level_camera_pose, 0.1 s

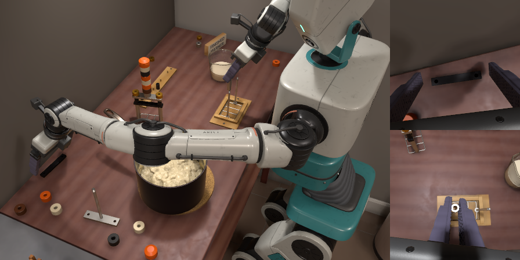R 113 758 1033, -37 90 24, 55 0 83, 12. L -438 899 810, -38 90 22, 50 0 87, 118. Base. Camera 941, 0 69 72, 100 0 0
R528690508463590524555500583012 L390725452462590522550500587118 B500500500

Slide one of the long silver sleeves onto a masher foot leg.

R529692508463590524555500583000
